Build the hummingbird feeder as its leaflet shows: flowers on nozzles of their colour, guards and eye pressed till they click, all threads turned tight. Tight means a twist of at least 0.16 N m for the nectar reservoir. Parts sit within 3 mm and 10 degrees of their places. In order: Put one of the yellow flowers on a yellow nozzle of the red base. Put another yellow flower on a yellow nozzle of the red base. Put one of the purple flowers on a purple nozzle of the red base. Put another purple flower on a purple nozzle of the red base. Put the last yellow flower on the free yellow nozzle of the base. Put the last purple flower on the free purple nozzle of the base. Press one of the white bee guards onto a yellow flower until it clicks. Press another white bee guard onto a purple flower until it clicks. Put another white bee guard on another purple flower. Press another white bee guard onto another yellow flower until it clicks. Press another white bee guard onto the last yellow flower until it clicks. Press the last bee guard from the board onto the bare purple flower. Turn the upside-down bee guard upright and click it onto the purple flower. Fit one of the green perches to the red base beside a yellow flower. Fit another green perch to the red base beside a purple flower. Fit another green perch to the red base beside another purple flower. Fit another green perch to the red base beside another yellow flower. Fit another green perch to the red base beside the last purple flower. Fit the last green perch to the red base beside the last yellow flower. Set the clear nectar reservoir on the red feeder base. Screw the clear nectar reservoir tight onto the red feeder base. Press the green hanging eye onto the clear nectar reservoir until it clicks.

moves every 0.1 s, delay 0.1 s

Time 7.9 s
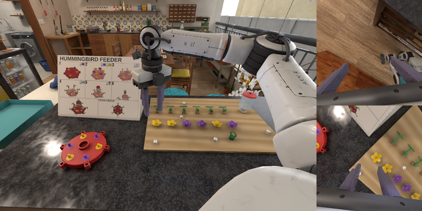C534 R497586361500600499581501558051e567523337 L379544215500600500576500566128e412492149 E460534

R505525510
R501514503
R500506500
hold
hold
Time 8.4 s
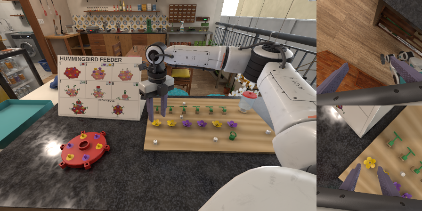C534 R500595365500600500582500558051e570529338 L379544215500600500576500566128e412492149 E460534

R499500500
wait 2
R499501502
R498502503
R497502503
R497503503
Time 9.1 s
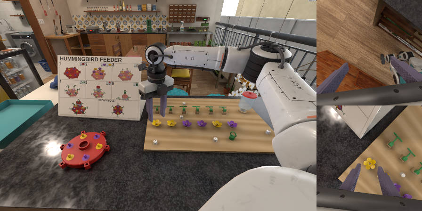C534 R499596366500600500582500558051e569529338 L379544215500600500576500566128e412492149 E460534

R499507503
R500512501
R500516500
R500516500e498502501
R500512500
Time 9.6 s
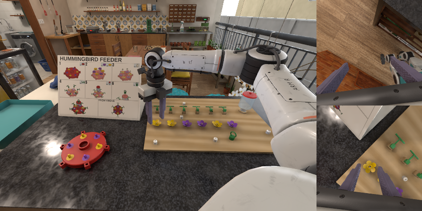C534 R498601367500600500582500558051e568530339 L379544215500600500576500566128e412492149 E460534

R500506500
R500503500
R500501500
R500500500500500500486
hold
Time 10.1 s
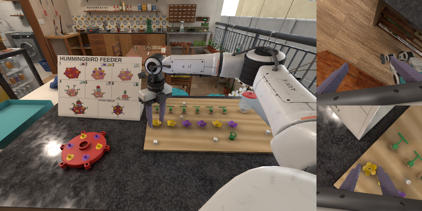C534 R498605367500600500582500558051e568531339 L379544215500600500576500566128e412492149 E460534

hold
hold
hold
hold
R500494500500500500496
R499486499
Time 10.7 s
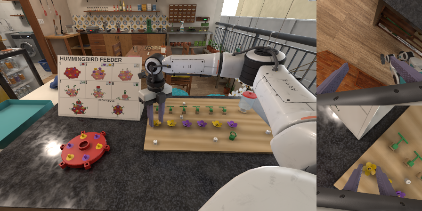C534 R498604367500600500582500558041e568531339 L379544215500600500576500566128e412492149 E460534

R494476496500499500500
R485472491500497500500
R469481481500494500500
R456493472500492500500
R447499467500491499500e456491502
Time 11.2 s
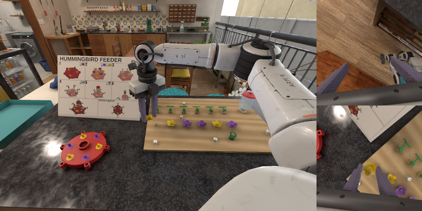C534 R488594360500600500578500563041e563527339 L379544215500600500576500566128e412492149 E460534

R444500465500491500500e450492500
R443499464500491501500e449495497
R444500464500491501500e449497493
R446500466500491501500e449498489
R452500470500492501500
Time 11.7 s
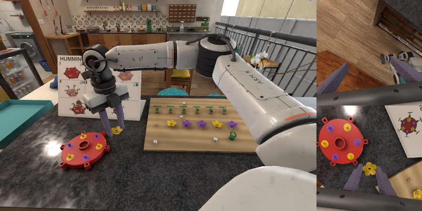C534 R458593341501600500566499575041e536523338 L379544215500600500576500566128e412492149 E460534

R467501479500494501500
R482502489500497501500
R493504496
R498506499
hold
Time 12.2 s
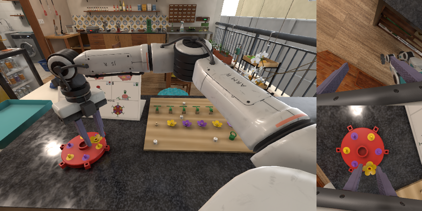C534 R445595332500600500560500580041e521524333 L379543215500600500576500566128e412492149 E460534

hold
R501500500500499500500
hold
hold
R500507501
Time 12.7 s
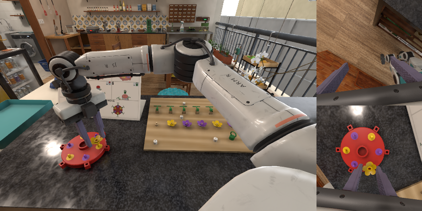C534 R446595332500600500560500580041e521525333 L379544215500600500576500566128e412492149 E460534

R500513502
R500512502
R500507501
R500506500
R500508500
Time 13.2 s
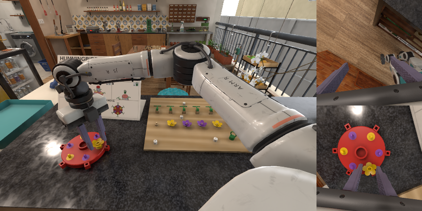C534 R445600333500600500560500580041e521527334 L379544215500600500576500566128e412492149 E460534

R501508500
R501506500
R500504500
hold
hold
R500501500500500500510
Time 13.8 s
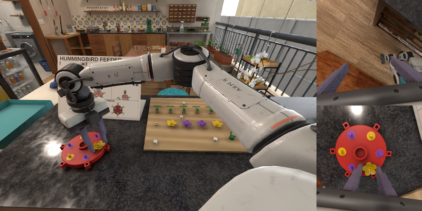C534 R446603333500600500560500580041e520528334 L379544215500600500576500566128e412492149 E460534

R500501500500500500504
hold
hold
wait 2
R500497500
R500491500
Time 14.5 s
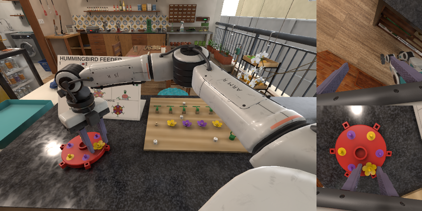C534 R446603333500600500560500580045e521528334 L379544215500600500576500566128e412492149 E460534

R500485501500501500500
R502480501
R511482505500504500506
R524491511500509500500
R538497517499514500500e536493510
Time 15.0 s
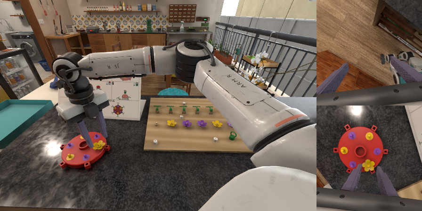C534 R448596334500600500562500578045e523525335 L379544215500600500576500566128e412492149 E460534

R549500522499519500500e547496511
R555500525500521500500e553500509
R556501526500521499500e553502505
R556500526500521499500e551502501
R556500526500521499500
